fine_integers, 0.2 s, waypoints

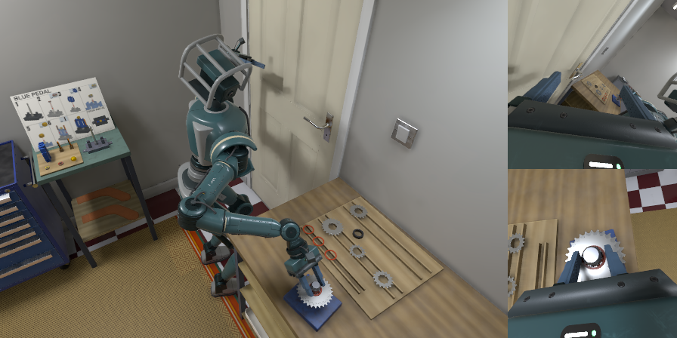R 191 -696 102, 26 -60 -76, -92 -39 0, 44. L 286 310 409, 60 -80 -7, -71 -57 42, 110. Base. Camera -132 -1157 1063, 20 73 -66, 96 -27 -1
19050,-69617,10170,21965,-14500,8193,4400,28563,30985,40931,17695,-4465,13217,11000,0,0,0

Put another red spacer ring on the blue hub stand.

19050,-69617,10370,21965,-14507,8195,8400,28564,30984,40929,17695,-4464,13217,11000,-9,-3,0
